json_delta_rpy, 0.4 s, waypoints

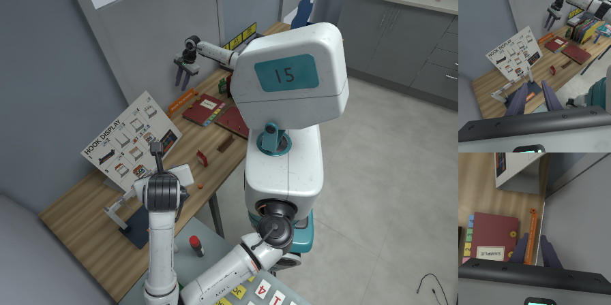R 573 -585 168, 40 10 -91, 83 -45 32, 33. L 373 115 416, 35 -61 -71, -87 -50 0, 38. Base. Camera 106 470 1012, 13 -59 -79, -99 -15 -5

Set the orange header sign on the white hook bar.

{"right": {"position": {"x": 8.7, "y": -28.4, "z": -60.0}, "rotation": {"roll": -1.6, "pitch": -0.8, "yaw": -0.4}}, "left": {"position": {"x": -0.2, "y": -0.1, "z": 0.1}}, "base": {"forward": -0.1, "left": 0.0, "turn_left": 0.0}}
